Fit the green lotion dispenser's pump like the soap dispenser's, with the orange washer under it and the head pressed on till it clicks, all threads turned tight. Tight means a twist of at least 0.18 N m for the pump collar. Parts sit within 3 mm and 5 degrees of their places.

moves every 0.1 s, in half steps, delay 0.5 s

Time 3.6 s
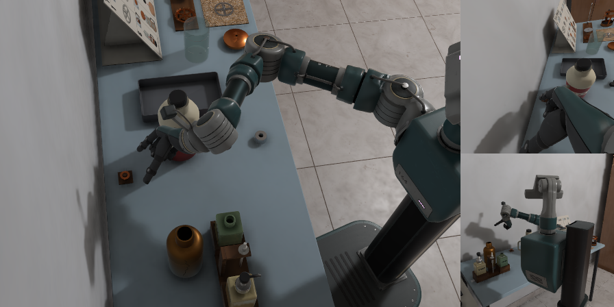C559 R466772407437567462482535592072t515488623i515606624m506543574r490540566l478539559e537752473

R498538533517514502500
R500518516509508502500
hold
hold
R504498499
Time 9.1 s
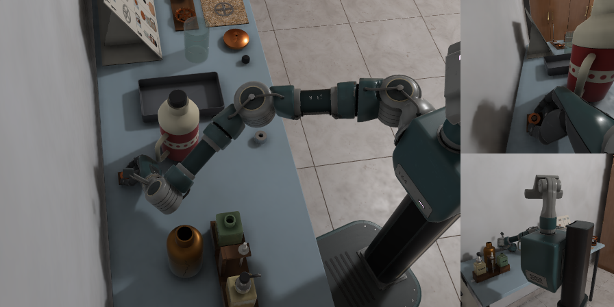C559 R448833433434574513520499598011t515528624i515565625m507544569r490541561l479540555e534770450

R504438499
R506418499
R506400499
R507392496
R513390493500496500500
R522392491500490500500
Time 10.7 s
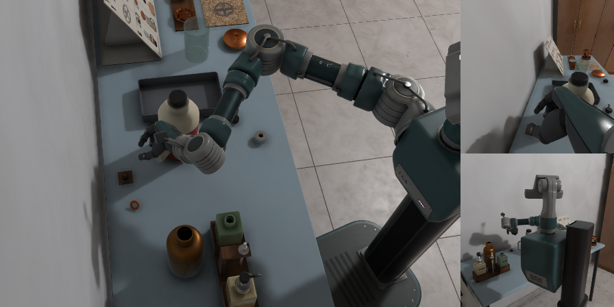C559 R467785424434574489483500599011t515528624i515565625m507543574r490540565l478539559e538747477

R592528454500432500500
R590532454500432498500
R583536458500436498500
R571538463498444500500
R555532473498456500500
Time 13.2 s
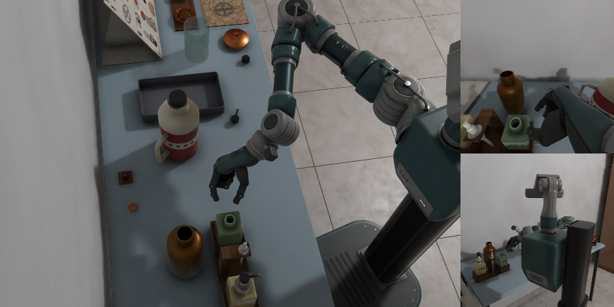C559 R515799401493585447401500514021t515521625i515572626m507543575r490540566l478539559e557750504

R495498503
hold
hold
hold
hold
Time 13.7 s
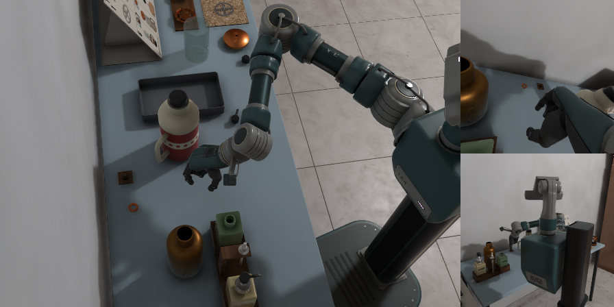C559 R500803412497599489405500532023t515520625i515574626m507543575r490540566l478539559e546745489

hold
Rt500499500i500502500
Rt500492501i499510501
Rt500481501i499521501
Rt500473499i500526498
Rt500476498i501521497
Rt500485497
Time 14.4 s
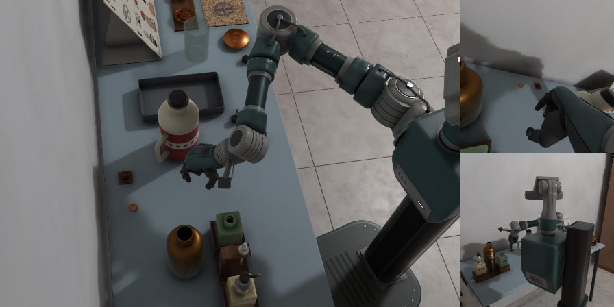C559 R499803413497600492406500533023t515520625i515574626m507543575r490540566l478539559e545744488

hold
hold
hold
R485508497t500510501i500495501e497492497
R467518498502500500500t500515502i500489502e491498488
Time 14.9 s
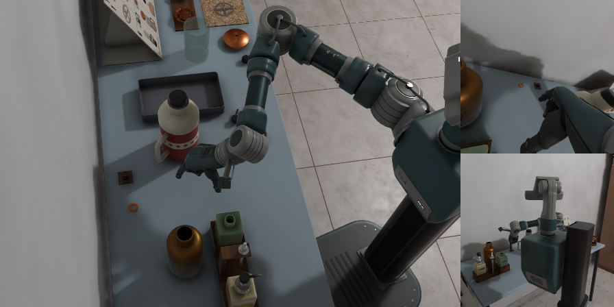C559 R499803413497600492406500533067t515491624i515604624m507543575r490540566l478539559e545744488

R446530496504500499500t500515498i499489501e484506475
R429538496504500499500t500513492i500487496
R419542495504500499500t501513484i500489490
R417542495504500499500t501510485i501488484
R417542495504500501500t501509490i501489486
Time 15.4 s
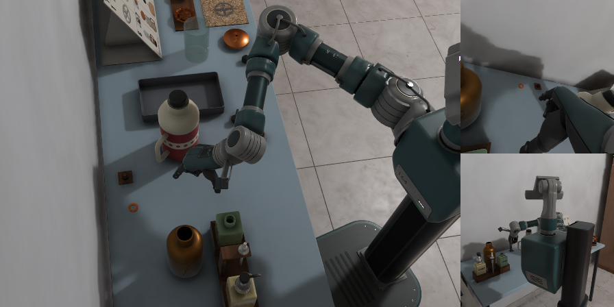C559 R497804412497600492406500533064t515493624i515602625m507543575r490540566l478539559e545744487

R417542495504500501500t500504496i500495492
R419540495504500501500t500504499i500497498
R425538495504500501500t500501500i500499500
R442530497504500501500t500502499i501497499m500500498r500500499l500500499
R460518497t500501500i500498500m499500500r500500501l500500501
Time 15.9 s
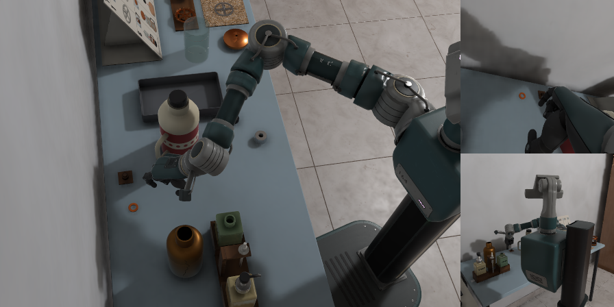C559 R476815412500600496406501533032t516515609i516580612m507543575r490540566l478539559e539747478

R481506498i500498500m500500499r499500500l501500500
R496500499m500500501r500500501l501500501
hold
hold
Ri500501500
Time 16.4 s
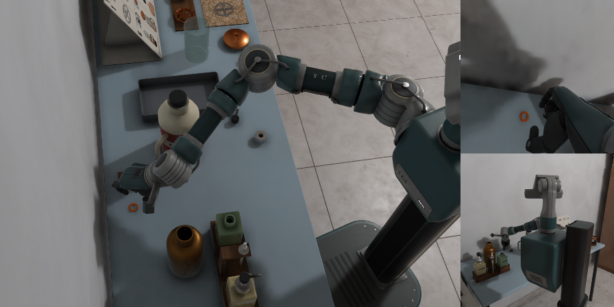C559 R457826411501600500406500533024t516520606i517575607m507544574r490540565l478539559e534753464

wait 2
R502512500
R501524498
R501530498
R501528498
R504528499
R503526497500498500500
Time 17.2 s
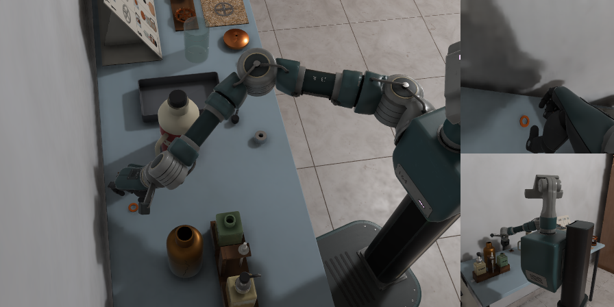C559 R455826411500600500406500533023t516520607i516574608m506543574r490540566l479539560e533753462

R503516497
hold
hold
hold
hold
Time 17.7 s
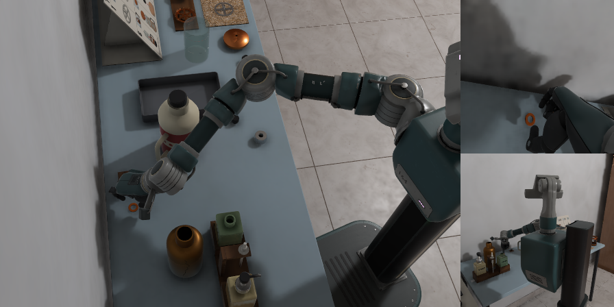C559 R455834411500600500406500533023t516520607i516574608m506543574r490540566l479539560e533757460

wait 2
R502504500
R502510500
R502514500
R502512500
R502510500
R502508500
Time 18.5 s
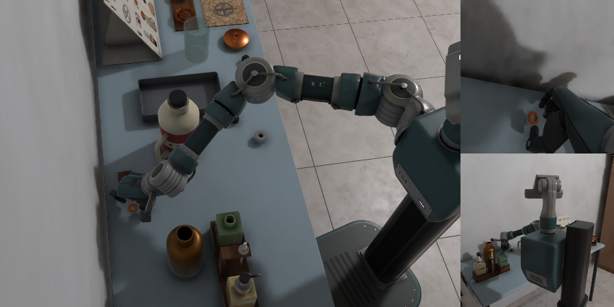C559 R455836410500600500405500532023t516520607i516574608m506543574r490540566l479539560e533758459

R504506499
Rt500499500
Ri500500501
Rt501505500i501496501
Rt501504500
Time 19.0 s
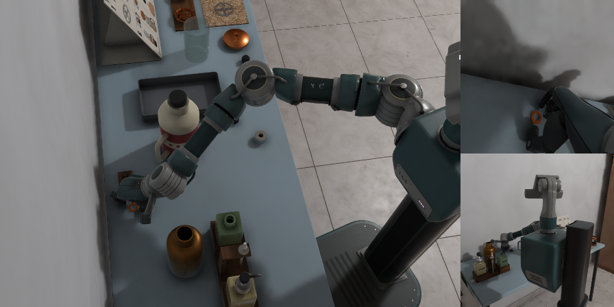C559 R455839410500600500405500533023t516520607i516574607m506543574r490540566l479539560e533760458

Ri500496500
Rt500503500i500496500
Ri500496501
Ri500496501
Rt501502501i501496501
Rt501503501i501496501
